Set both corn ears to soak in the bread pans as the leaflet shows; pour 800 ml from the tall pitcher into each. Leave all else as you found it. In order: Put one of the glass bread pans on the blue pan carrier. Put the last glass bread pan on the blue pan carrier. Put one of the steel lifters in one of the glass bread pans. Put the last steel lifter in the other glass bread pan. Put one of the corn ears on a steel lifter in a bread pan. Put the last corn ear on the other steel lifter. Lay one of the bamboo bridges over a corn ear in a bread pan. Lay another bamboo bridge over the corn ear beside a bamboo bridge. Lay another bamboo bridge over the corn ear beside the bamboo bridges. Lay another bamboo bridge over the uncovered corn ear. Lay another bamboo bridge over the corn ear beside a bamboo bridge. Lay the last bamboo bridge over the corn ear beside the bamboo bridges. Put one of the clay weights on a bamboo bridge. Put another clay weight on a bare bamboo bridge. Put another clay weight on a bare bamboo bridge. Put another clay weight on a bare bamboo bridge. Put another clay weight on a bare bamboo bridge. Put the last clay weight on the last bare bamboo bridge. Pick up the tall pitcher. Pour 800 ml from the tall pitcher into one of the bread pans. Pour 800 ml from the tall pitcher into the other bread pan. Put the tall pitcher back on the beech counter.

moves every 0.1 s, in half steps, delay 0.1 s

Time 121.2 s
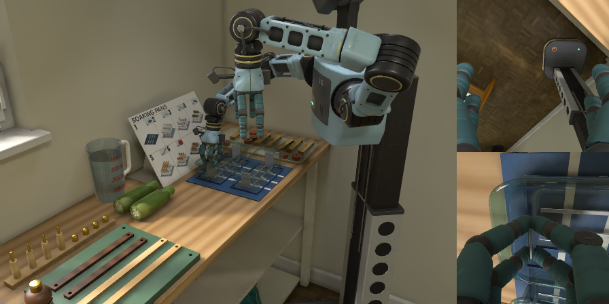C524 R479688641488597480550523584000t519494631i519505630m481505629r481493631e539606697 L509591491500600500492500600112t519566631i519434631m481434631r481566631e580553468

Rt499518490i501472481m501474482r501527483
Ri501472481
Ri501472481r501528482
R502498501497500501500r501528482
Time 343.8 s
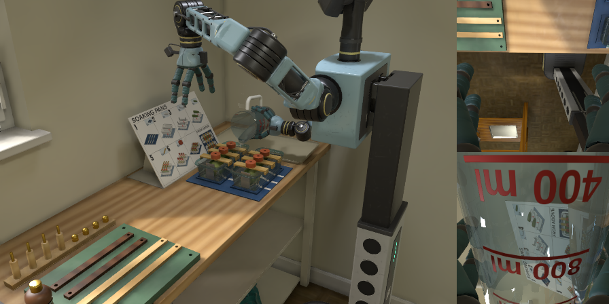C524 R526668701413497549491599489112t519440630i519568629m481569628r481437631e636626688 L473591553500600500554500584112t519566631i519434631m481434631r481566631e516552491

R502494496503500499500
R502494496504500500500
hold
R502496496503500499500
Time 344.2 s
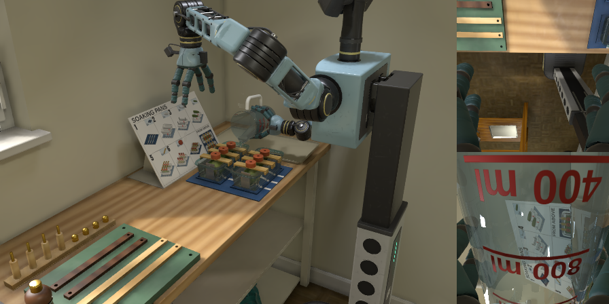C524 R526667701413497549491599491112t519440630i519568629m481569628r481437631e636626688 L473591553500600500554500584112t519566631i519434631m481434631r481566631e516552491

R499496497503500499500
hold
R500494496503500497500
hold
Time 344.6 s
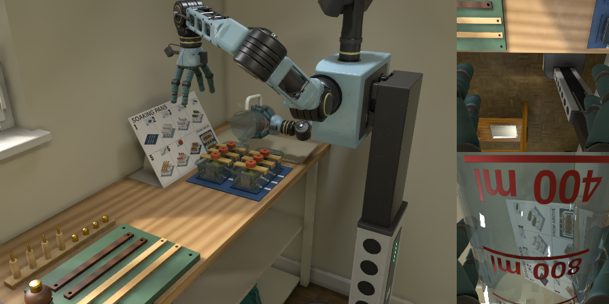C524 R525667700413497549492599492112t519440630i519568629m481569628r481437631e636626688 L473591553500600500554500584112t519566631i519434631m481434631r481566631e516552491

R502494496503500499500
R502496496503500499500
hold
R501496498503500499500
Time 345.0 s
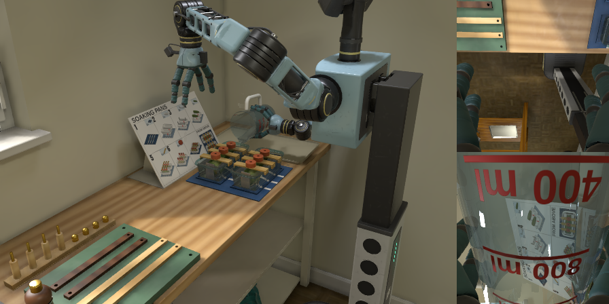C524 R525666700413497549493600493112t519440630i519568629m481569628r481437631e636626688 L473591553500600500554500584112t519566631i519434631m481434631r481566631e516552491

R501496498
R502494496503500499500i500473506m500473506r500521504
R502494496503500499500
R502494496503500499500
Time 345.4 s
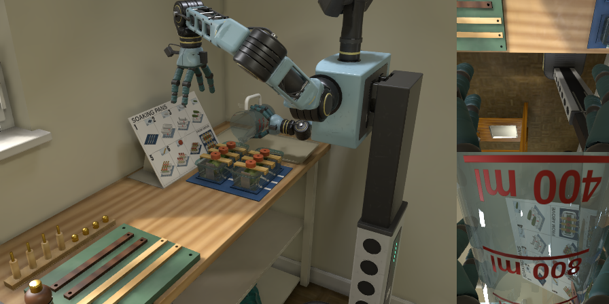C524 R525666700413497549494600494112t519440630i519568629m481569629r481437631e636626688 L473591553500600500554500584112t519566631i519434631m481434631r481566631e516552491

R502494496503500499500
R500494496505500498500
hold
R500496496
